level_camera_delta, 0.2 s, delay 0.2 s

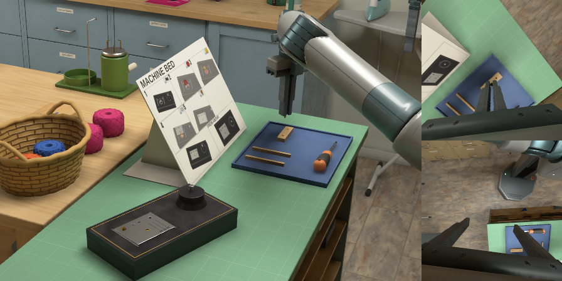R 597 548 1868, 0 100 0, -56 0 -83, 128. L 242 760 1849, 0 100 0, 83 0 55, 8. Base. Camera 843, 1 42 91, 100 -3 0

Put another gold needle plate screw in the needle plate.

R499500499500500500500 L429439443500460500492 B500500500
